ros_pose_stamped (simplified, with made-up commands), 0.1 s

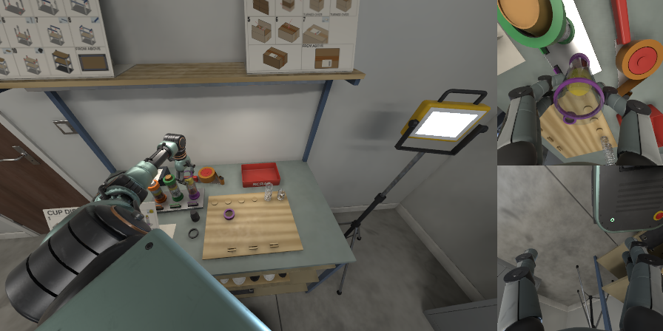R 74 -278 625, 14 -4 -99, 5 100 -4, 126, tips 0 -75 146, 12 74 147, -12 74 147. L 422 654 1027, 0 0 -100, 98 22 0, 42, tips 0 30 145, 12 -29 146, -12 -29 146. Base. Head 35 43. Camera 119 50 1682, 60 42 -69, 57 -82 0
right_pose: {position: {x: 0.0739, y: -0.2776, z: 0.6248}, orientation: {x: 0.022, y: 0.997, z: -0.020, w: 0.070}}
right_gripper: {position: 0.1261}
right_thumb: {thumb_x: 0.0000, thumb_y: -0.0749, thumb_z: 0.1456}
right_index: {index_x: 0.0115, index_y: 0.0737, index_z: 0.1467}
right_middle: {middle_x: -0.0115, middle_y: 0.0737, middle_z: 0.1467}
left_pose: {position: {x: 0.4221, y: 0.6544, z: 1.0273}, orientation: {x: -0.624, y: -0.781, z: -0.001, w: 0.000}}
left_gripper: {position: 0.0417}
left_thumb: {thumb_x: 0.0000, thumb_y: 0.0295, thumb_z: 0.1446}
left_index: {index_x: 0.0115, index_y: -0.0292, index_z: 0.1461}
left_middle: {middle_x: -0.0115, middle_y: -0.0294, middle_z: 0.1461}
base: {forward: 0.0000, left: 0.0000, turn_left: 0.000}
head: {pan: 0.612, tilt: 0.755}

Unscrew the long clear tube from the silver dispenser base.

right_pose: {position: {x: 0.0739, y: -0.2777, z: 0.6246}, orientation: {x: 0.022, y: 0.997, z: -0.020, w: 0.070}}
right_index: {index_x: 0.0115, index_y: 0.0736, index_z: 0.1468}
left_pose: {position: {x: 0.4218, y: 0.6535, z: 1.0279}, orientation: {x: -0.631, y: -0.776, z: 0.000, w: 0.000}}
left_gripper: {position: 0.0272}
left_thumb: {thumb_x: 0.0000, thumb_y: 0.0135, thumb_z: 0.1396}
left_index: {index_x: 0.0115, index_y: -0.0152, index_z: 0.1431}
left_middle: {middle_x: -0.0115, middle_y: -0.0164, middle_z: 0.1431}
head: {pan: 0.610, tilt: 0.755}
